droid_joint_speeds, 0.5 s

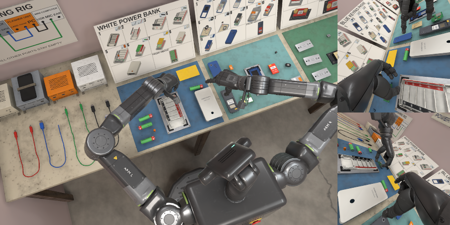R joints 126 64 -120 125 69 -31 35, 485 -160 101, 20 17 -97, 74 62 26, 60, tips 15 -4 125, 15 98 126, 6 44 74, -10 40 66, -21 39 60. L joints 115 29 -112 92 100 -40 7, 557 30 57, -3 1 -100, -59 81 3, 27, tips 15 -26 124, 24 -68 125, 6 -68 125, -10 -41 65, -21 -38 59. Torso joints 186. Base. Camera 55 209 1279, 32 -10 -94, -34 -94 -1

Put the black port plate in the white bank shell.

[0.00, 0.00, 0.00, 0.00, 0.00, 0.00, 0.00, 0.37, 0.000, 0.000, 0.000, 0.000, 0.000, 0.000, 0.000, 0.000, 0.000, 0.000, 0.000, 0.000, 0.000, 0.000, 0.000, 0.14, -0.35, -0.31, -0.31, -0.59, -0.17, 1.66, 0.72, 0.000, 0.000, 0.000, 0.000, 0.000, 0.000, 0.000, 0.000, 0.000, 0.000, 0.000, 0.000, -0.001, -0.002, 0.001, 0.000, 0.000, 0.000, 0.000]
